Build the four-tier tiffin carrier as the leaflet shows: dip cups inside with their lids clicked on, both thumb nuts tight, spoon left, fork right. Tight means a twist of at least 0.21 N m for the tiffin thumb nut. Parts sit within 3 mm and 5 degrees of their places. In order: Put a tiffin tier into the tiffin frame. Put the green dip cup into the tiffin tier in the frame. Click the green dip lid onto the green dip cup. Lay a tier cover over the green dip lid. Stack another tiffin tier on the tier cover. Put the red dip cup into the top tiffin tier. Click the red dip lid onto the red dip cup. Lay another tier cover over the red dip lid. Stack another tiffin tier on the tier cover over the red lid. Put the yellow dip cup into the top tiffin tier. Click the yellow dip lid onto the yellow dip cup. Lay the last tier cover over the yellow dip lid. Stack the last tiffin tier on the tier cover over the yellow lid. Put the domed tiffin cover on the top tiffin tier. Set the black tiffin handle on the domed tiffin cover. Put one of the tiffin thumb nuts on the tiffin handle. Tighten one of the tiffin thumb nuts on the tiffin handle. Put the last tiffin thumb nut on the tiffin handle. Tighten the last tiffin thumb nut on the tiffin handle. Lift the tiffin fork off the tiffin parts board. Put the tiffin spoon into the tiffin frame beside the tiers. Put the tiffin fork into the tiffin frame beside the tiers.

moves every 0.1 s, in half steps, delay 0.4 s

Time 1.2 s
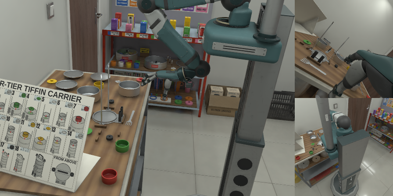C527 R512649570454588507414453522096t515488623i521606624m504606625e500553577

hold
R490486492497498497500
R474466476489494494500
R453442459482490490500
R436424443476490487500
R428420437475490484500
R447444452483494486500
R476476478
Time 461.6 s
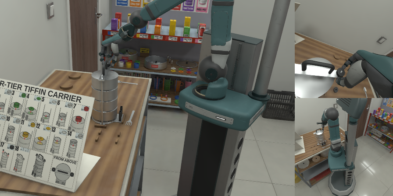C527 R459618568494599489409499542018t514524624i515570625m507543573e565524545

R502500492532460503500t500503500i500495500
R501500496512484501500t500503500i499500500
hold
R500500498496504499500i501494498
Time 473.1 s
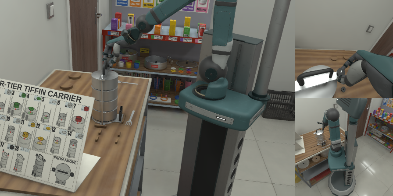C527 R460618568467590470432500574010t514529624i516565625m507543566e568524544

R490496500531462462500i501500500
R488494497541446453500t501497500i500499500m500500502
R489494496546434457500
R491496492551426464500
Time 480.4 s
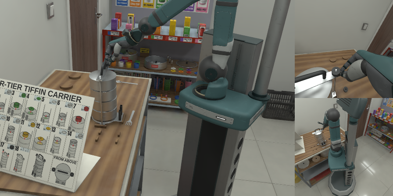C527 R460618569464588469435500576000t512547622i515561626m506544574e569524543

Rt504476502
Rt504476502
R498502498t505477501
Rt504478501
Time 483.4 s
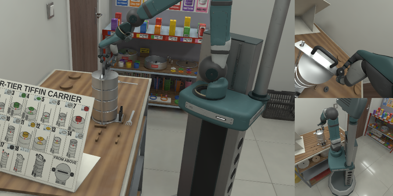C527 R459619569501600506401500516011t515528624i515564626m507544574e563524545

R503500505473542511500m500500497
R503500505473542513500t509529489m500500497
R505500503477538513500
R503500503484524509500t513529489m500500497
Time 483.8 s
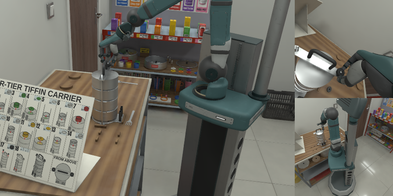C527 R459619569498600495406500533009t511529624i515562625m507544570e564524545

hold
Rt517528489i506472487m500500497
hold
hold
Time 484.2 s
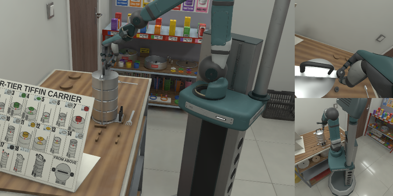C527 R460619568488598481416500554008t506530623i515562625m507544567e565524545

Rt509515496i502485495
Rt499500500i500499500m500500501
Rt500498500i500502500
Rt500497500i500504500
R501500504t504494501i500507500m500500502
Rt508494501i500507500m500500504
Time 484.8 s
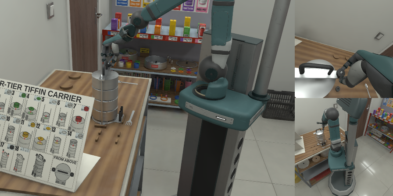C527 R460619568488597480416501555008t506530623i515562625m507544564e566524544

Rt509496501i500504500
Rt506499501m499500506
Rt503501500m499500506
Rt501501500
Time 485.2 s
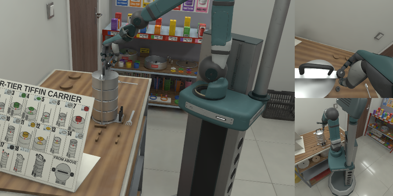C527 R460618569488597480417500555014t506526623i515566625m507544565e566524544

Rt501501500
R500500500500500500500
Rm500500501
hold
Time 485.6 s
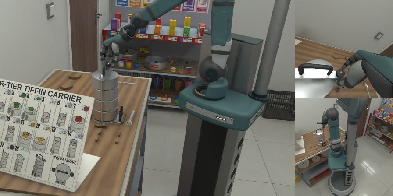C527 R460618569487597480417500555020t514522624i515571625m506543571e566524544

hold
R500480500t501497500i500503500
R500460498
R499444487500496500500t500497500
R495442474502492500500
R493450458502484498500
R492466441505478497500
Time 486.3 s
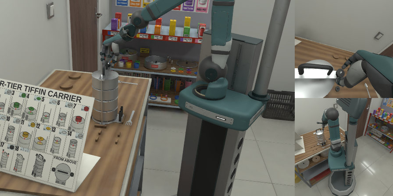C527 R460616569487597480417500555021t515522624i515572625m506543574e568524544

R494480425507472495500
R497490420508468493500
R497504418510466494500
R496522421510466494500
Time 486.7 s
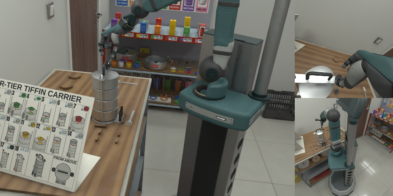C527 R459606564489597481414500551023t515520624i515574625m506544574e572524543

R495540427509468496500
R493552435509472498500
R493558445506478501500
R493552458503484503500
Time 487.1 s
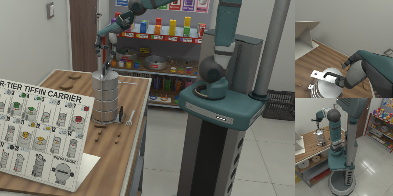C527 R459604550496599485405501531023t515520624i515574625m506544574e573524543

R497534475502490500500
R498512489
hold
R500498498500500502500
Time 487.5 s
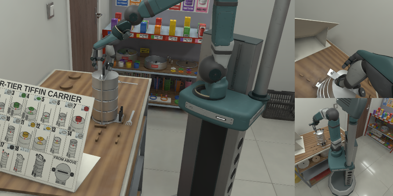C527 R458615537500600491400501510023t515520624i515574625m506544574e565524544

hold
hold
hold
R496512499
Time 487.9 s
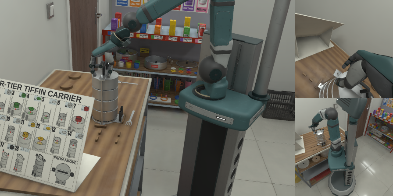C527 R457618535500600492400501507023t515520624i515574625m506544574e564524544

R494520499
R492516498
R494506501
R496500501
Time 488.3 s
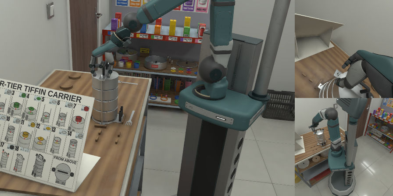C527 R457618534500600492400500507023t515520624i515574625m506544574e564524544

hold
hold
hold
hold
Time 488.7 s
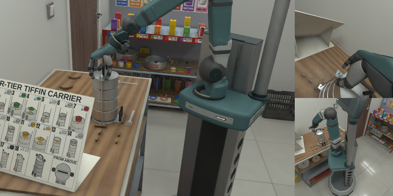C527 R456620534500600492400500507024t515520624i515574625m506544574e561524543

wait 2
R491482504500502500500
R481468510
R468472518500506502500
R458490526500508502500
R452504531499510504500t500501500
R452508535499510504500
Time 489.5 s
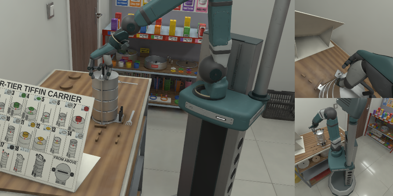C527 R455619535500600492400500507024t515520624i515574625m506544574e561524543

R448510540499510506500
R442514549501510506500
R434518559502512502500
R428518566500512498500
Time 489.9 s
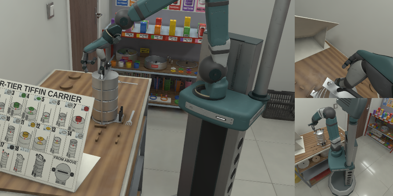C527 R446616540497600491401499513023t515520624i515574625m506544574e554525544

R433516563501510496500
R446514554501506494500
R470508534
R489502514500502498500
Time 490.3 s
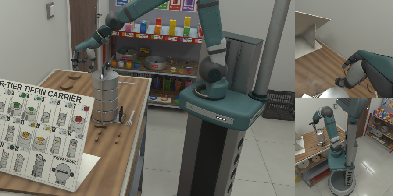C527 R435619548495599491402497519023t515520624i515574625m506544574e545527545

R501498504500500500500
hold
B499500500
B491500500
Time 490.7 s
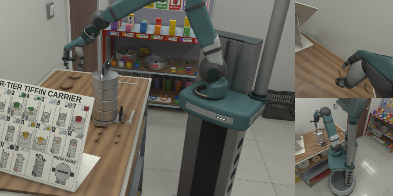C527 R424622559498600492403500524023t515521624i515574625m506544574e533532549

B477500500
B461500500
B449500500
B443500500
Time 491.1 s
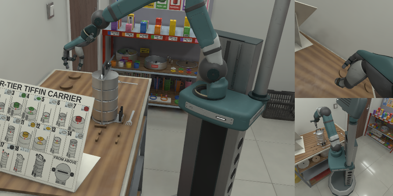C527 R424621559499600492403500524023t515521624i515574625m506544574e533532549

B443500499
B449500499
B460500500
B475500500
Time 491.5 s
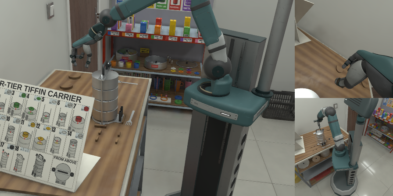C527 R432621570499600492403500524023t515521624i515574625m506544574e541532560

hold
hold
hold
hold
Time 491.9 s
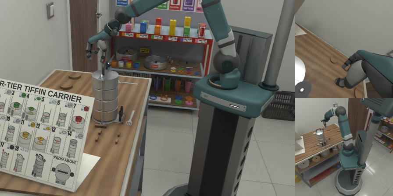C527 R445621588498600492403500524023t515521624i515574625m506544574e553532577

hold
hold
hold
hold
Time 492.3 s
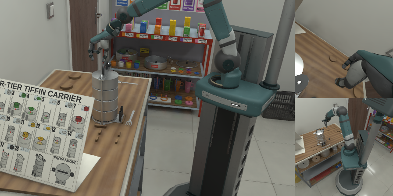C527 R446622589499600492403500524023t515521624i515574625m506544574e555532579

hold
R509520498502498502500t500499500i500501500
R516544493
R524570493502496502500
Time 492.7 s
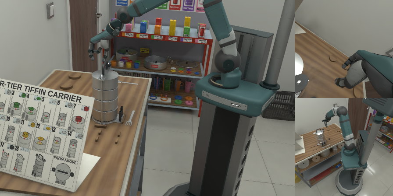C527 R446621589498600492403500524023t515521624i515574625m506544574e555532579

R530586492504494501500
R535596491504492499500
R537596491504492499500
R536598493506492499500
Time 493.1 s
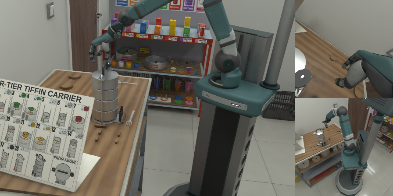C527 R448627589497600493403499523024t515520624i515574625m506544574e554532579

R536594493507490497500
R532580495505492497500
R526560495505494497500
R515532497502496498500
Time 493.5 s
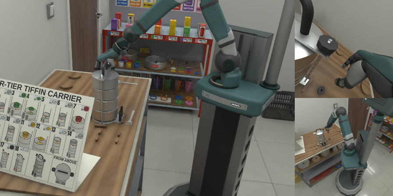C527 R454644587498600496402499519024t515520624i515575625m506544574e550534579

R504512499
hold
hold
hold
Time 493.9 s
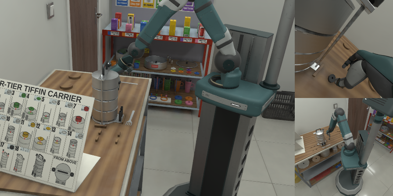C527 R461662586500600500401500513024t515520624i515575625m506544574e542539580

hold
hold
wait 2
R500500498
hold
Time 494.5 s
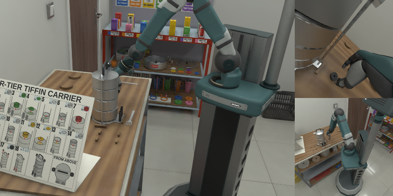C527 R461662586500600500401500512024t515520624i515575625m506544574e542539580

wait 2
R502516500
R502532498
R502542498
R502542498
R502532498
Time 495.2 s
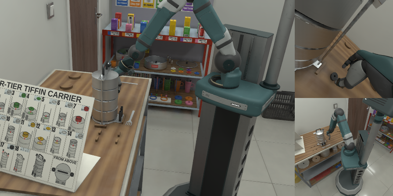C527 R461663586500600500401500512024t515520624i515575625m506544574e542539580

R500522500
R500510500
hold
hold
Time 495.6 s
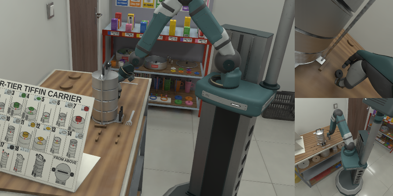C527 R462672586500600500401500512024t515520624i515575625m506544574e536543581

Rt500505500i499495500
hold
Ri500495500
Rt500504500i500494500
Rt500504500i500494500
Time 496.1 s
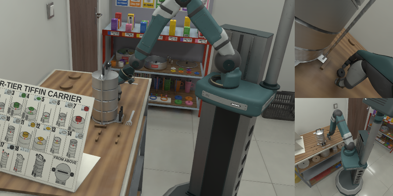C527 R462673586500600500401500512024t515520624i515575625m506544574e535544581

Ri500494500
Rt500504500i500494500
Rt500501500i500497499
Rt500505499i501494498m500500499
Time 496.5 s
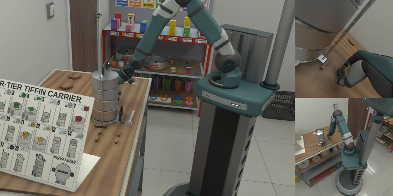C527 R462673586500600500401500512017t515525624i515569626m506543574e535544581

Rt501509498i502491497m500500497
Rt501511497i502490497
Rt501512497i501490497m500500497
Rt501511497m500500497
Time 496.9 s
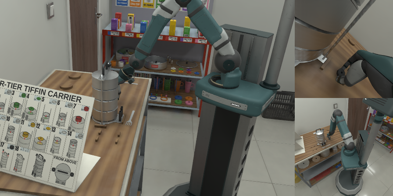C527 R462673586500600500401500512012t515527625i515565626m506543574e535544581

Rm500500497
Rm500500497
R500498500
R500486500m500500497
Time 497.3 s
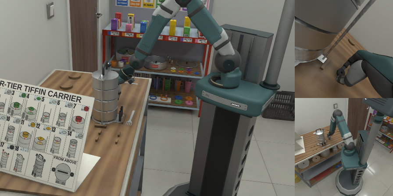C527 R462673586500600500401500512011t515528624i515564625m506544571e535544581

R500466500
R498438500
R496414501m500500497
R494398501
